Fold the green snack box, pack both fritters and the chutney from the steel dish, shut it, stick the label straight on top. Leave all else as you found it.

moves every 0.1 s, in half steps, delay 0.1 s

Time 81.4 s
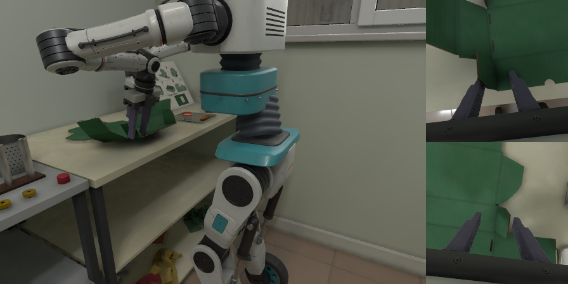C519 R408577561473595515548500587064e492494583 L429578490473595515548500588048e414504413

R488510508487500477500 L483462507487500477500
R486514507484500472500 L481456511485500474500
R487514506484500472500 L486460507486500476500
R491508504487500477500 L493474504492500484500
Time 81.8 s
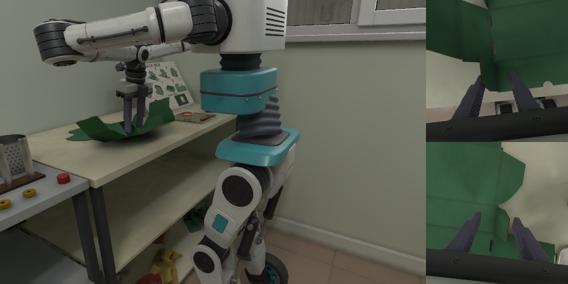C519 R406579562487599507548500588064e486496576 L426572491486599507548500588048e413499415

R492506503492500484500 L498492501
R492506506495500489500
R496504505496500491500
R499502503
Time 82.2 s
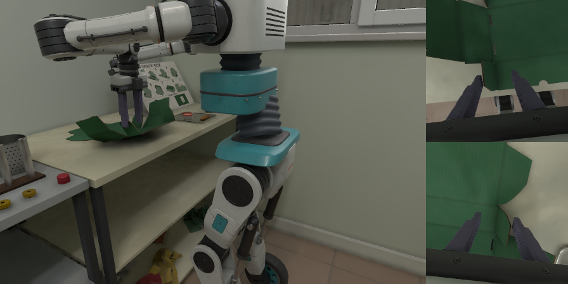C519 R404580562501600499548501588064e478500560 L425568492494600504548500588058e413497416

L500500500
hold
hold
hold
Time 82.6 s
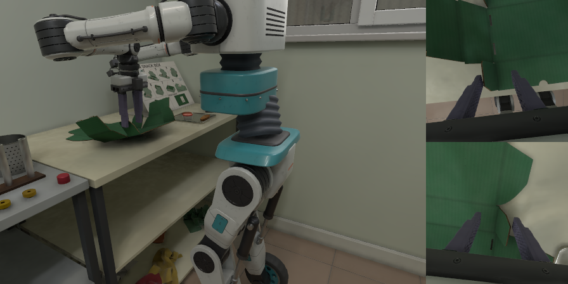C519 R404581562503600498548500588064e476500554 L425569492493600504548500588058e413497416

L494490502497500495500
L489482505495500489500
L492488506496500491500
hold
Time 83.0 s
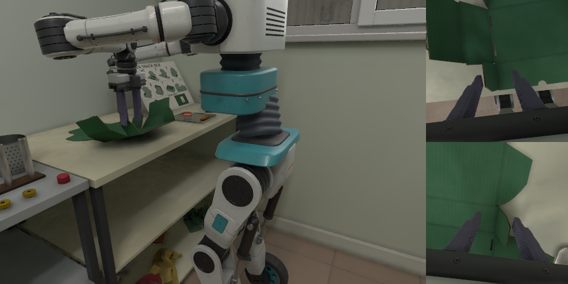C519 R404581562503600498548500588064e476500554 L424567492496600502548500588058e412496417

hold
hold
R500500500500500500460 L500500500500500500460
R500500500500500500460 L500500500500500500460
R500500500500500500460 L500500500500500500460
